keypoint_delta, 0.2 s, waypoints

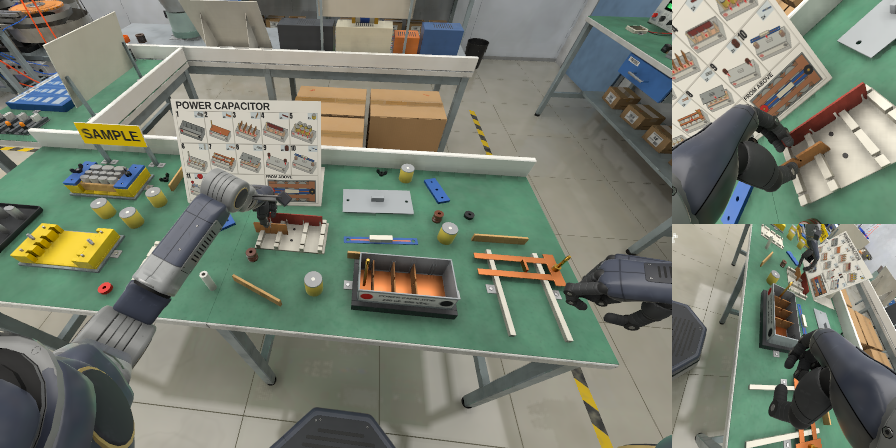R 407 439 180, 0 100 0, -86 0 51, 13, tips 17 27 106, 17 66 108, 6 44 74, -10 40 66, -22 40 59. L -183 576 501, -1 100 0, -10 0 -99, 21, tips 15 -29 124, 24 -65 125, 6 -65 125, -10 -40 66, -22 -39 59. Base. Head 6 50. Camera 647, 0 77 64, 100 0 0

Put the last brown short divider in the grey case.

R500500500504500498496500502t501500500i500500500m500500500r500500499l500500500 L499503500502500504501500496t500497500i500502500m500502500r500500500l500500500 B500500500
